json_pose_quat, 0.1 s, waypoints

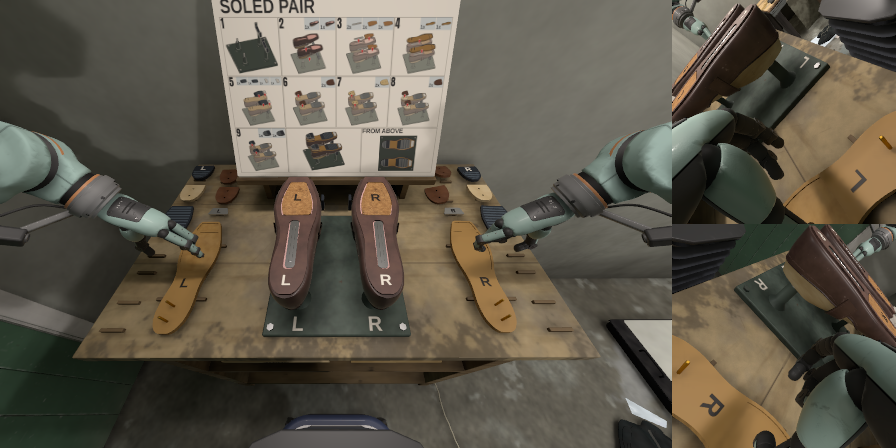R 456 -284 83, 0 0 -100, -1 100 0, 33, tips 13 8 92, 13 71 93, 5 36 62. L 454 287 82, -1 0 -100, 3 100 0, 60, tips 14 3 103, 15 -85 104, 4 -54 97. Base. Head 0 33. Camera 238 0 416, 64 0 -77, 0 -100 0
{"right": {"position": [0.456, -0.284, 0.083], "rotation": [0.001, 0.006, -1.000, 0.001], "gripper": 0.033, "thumb": [0.013, 0.008, 0.092], "index": [0.013, 0.071, 0.093], "middle": [0.005, 0.036, 0.062]}, "left": {"position": [0.454, 0.287, 0.082], "rotation": [0.003, -0.014, -1.000, -0.001], "gripper": 0.060, "thumb": [0.014, 0.003, 0.103], "index": [0.015, -0.085, 0.104], "middle": [0.004, -0.054, 0.097]}, "base": [0.000, 0.000, 0.000], "head": [0.002, 0.569]}

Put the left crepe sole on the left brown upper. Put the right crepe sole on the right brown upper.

{"right": {"rotation": [0.002, 0.003, -1.000, 0.002], "thumb": [0.012, 0.009, 0.091], "middle": [0.005, 0.036, 0.061]}, "left": {"position": [0.454, 0.287, 0.081], "rotation": [0.004, -0.012, -1.000, 0.002], "gripper": 0.081, "thumb": [0.012, 0.011, 0.103], "index": [0.018, -0.090, 0.104], "middle": [0.004, -0.090, 0.105]}, "head": [-0.001, 0.566]}
